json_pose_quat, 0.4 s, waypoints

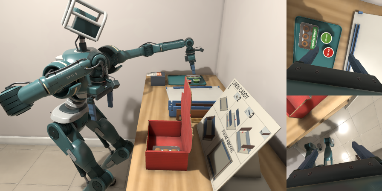R 331 -298 186, 0 0 -100, 0 -100 0, 110. L 515 619 117, 19 9 -98, 32 -95 -3, 95. Base. Camera 798 -937 587, -37 84 -40, 92 40 -2
{"right": {"position": [0.331, -0.298, 0.186], "rotation": [0.002, -1.000, 0.000, 0.002], "gripper": 0.110}, "left": {"position": [0.515, 0.619, 0.117], "rotation": [0.029, -0.981, -0.162, -0.099], "gripper": 0.095}, "base": [0.000, 0.000, 0.000]}

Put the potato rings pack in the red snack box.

{"right": {"position": [0.331, -0.298, 0.187], "rotation": [0.000, -1.000, 0.000, 0.000]}, "left": {"position": [0.514, 0.618, 0.118]}, "base": [-0.029, 0.059, 0.002]}
